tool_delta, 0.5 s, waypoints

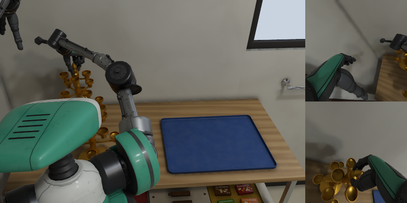R -351 668 1177, 1 100 0, 28 -1 96, 23, tips 15 30 124, 24 68 125, 7 68 125, -10 43 56, -22 42 51. L -442 381 861, -9 99 8, 75 12 -65, 96, tips 15 12 123, 21 -106 124, 4 -106 125, -13 -107 122, -28 -104 102. Base. Camera 967, 1 58 81, 100 -1 0

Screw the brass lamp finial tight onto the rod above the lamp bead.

R497500500500500379498t500501500i499501500m499498500r500497510l501497509 L501501500500500500500 B500500500
